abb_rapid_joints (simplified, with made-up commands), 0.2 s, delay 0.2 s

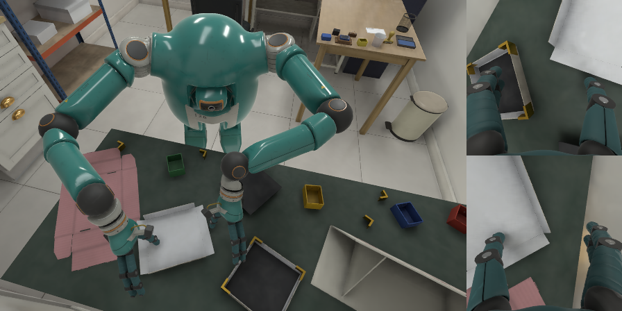R joints 77 58 -47 85 -104 67 -135, 650 -198 45, 39 30 -87, 92 -15 37, 126, tips 0 -74 146, 12 74 147, -12 74 147. L joints 104 43 -82 94 -117 67 -73, 604 15 45, 49 -13 -86, -80 -46 -38, 126, tips 0 75 145, 12 -74 147, -12 -74 147. Torso joints 433. Base. Camera 827 -8 749, -59 8 -80, 9 100 4
T_ROB_R: MoveAbsJ [77.3,58.3,-47.1,85.4,-104.3,67.4,-134.8], v10, fine, tool0;
T_ROB_R: g_MoveTo 126.1;
T_ROB_R: Set_thumb [0.0,-74.3,146.2];
T_ROB_R: Set_index [11.5,73.7,146.7];
T_ROB_R: Set_middle [-11.5,73.7,146.7];
T_ROB_L: MoveAbsJ [104.2,42.7,-81.9,94.4,-117.3,66.5,-72.6], v10, fine, tool0;
T_ROB_L: g_MoveTo 126.1;
T_ROB_L: Set_thumb [0.0,75.2,145.4];
T_ROB_L: Set_index [11.5,-74.1,146.5];
T_ROB_L: Set_middle [-11.5,-74.1,146.5];
Set_torso [432.6];
Set_base [0.0,0.0,0.0];

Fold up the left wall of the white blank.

T_ROB_R: MoveAbsJ [76.6,58.4,-47.4,86.1,-105.4,66.4,-134.6], v30, fine, tool0;
T_ROB_R: Set_thumb [0.0,-76.3,145.2];
T_ROB_R: Set_index [11.5,73.6,146.8];
T_ROB_R: Set_middle [-11.5,73.6,146.8];
T_ROB_L: MoveAbsJ [104.8,40.7,-81.7,92.3,-117.0,66.9,-72.7], v50, fine, tool0;
T_ROB_L: Set_thumb [0.0,75.9,145.5];
Set_base [-0.1,0.2,0.0];
